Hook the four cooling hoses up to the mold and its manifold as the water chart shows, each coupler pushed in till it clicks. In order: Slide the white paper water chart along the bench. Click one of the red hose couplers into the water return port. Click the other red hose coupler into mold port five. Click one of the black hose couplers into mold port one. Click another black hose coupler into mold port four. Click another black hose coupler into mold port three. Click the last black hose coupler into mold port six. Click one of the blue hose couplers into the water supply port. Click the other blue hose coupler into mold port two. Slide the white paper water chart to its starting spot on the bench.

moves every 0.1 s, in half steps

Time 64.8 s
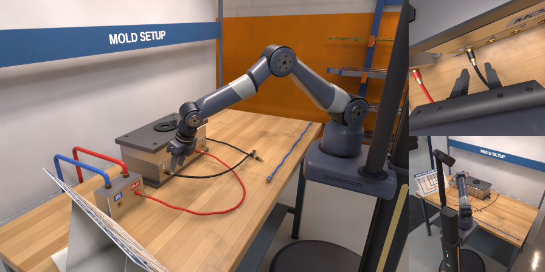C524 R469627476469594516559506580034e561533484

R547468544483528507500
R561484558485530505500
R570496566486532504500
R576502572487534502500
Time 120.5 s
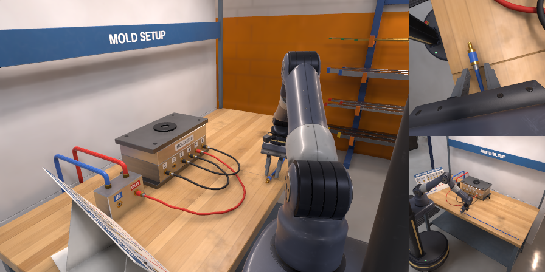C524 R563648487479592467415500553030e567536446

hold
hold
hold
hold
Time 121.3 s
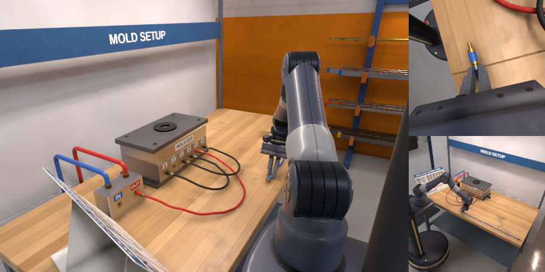C524 R563648487479592467415500553009e567536446

R500470497
R499464499
R499476499
hold
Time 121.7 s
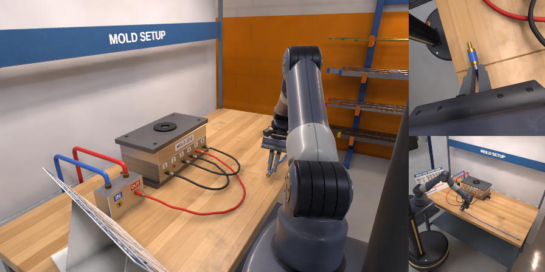C524 R563642488479592467415500553009e566532444

R500498497
hold
R499496499501502499500
R490482493504506498500
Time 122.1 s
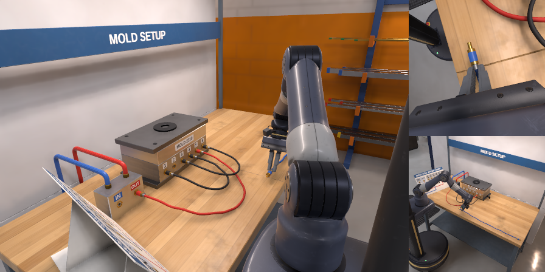C524 R563641487479592467416500554009e566532443

R479464487505510497500
R463450478510516495500
R449446470515522495500
R434452460518528495500
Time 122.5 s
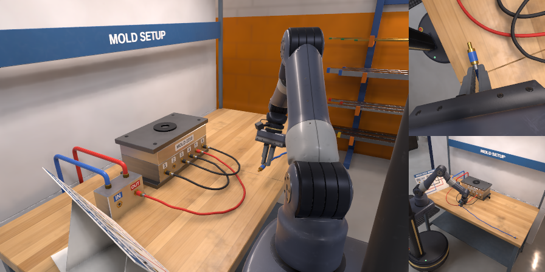C524 R554631482478595479424497565009e562520434

R422462452518532495500
R414476450515534495500
R408488447514534496500
R408496444514534499500
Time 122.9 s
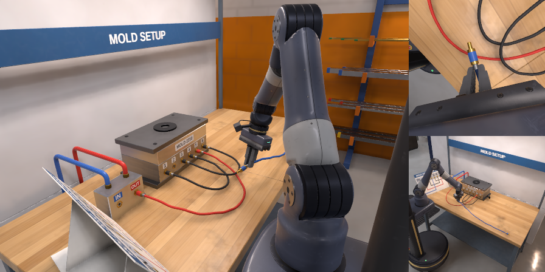C524 R534627472478598496442491581009e553508419

R408498444513534501500
R408498444509534502500
R405498444507534504500
R408498444506534505500
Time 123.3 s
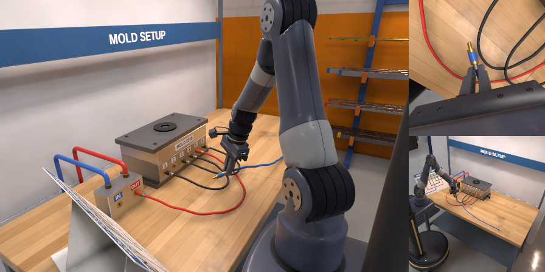C524 R514627460477597509465483592009e544502408

R412498445503532508500
R412498448500532508500
R417500452500530508500
R422500455498528509500
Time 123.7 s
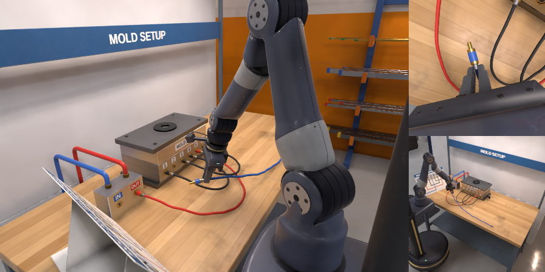C524 R495627448474595516489481597009e537500400

R428500457498526509500
R431502460498524509500
R433502461498524509500
R434502463495524509500
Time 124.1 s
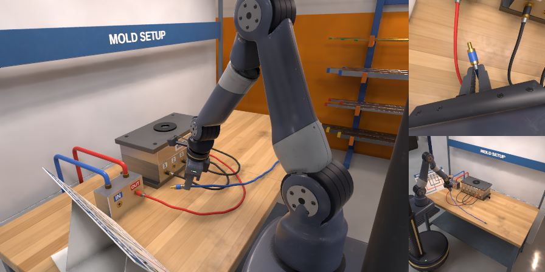C524 R480627440472594519508483598009e530501396

R436504464495522509500
R439506467495520509500
R440506465495520509500
R441506466495522509500
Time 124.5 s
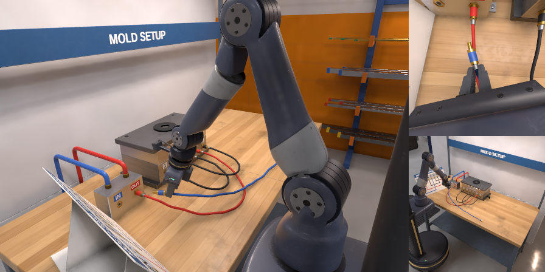C524 R468628433469593519522487597009e523503394

R441506466496522507500
R443508468495520506500
R443510468493520507500
R441512466495520509500
